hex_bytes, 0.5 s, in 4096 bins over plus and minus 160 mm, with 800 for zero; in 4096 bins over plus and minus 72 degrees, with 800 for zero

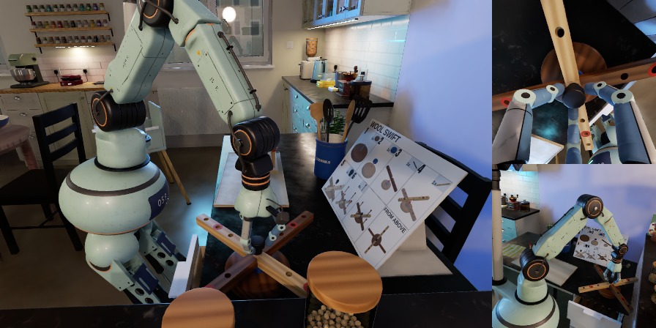R 14 422 519, 0 100 0, -100 0 -3, 37, tips 0 -26 147, 23 14 147, -24 12 147. Base. Camera 527, -1 40 92, 100 3 0

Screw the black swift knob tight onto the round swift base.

8037FD7FC7FF809172A728007BB80183081F8007D8818801800800800
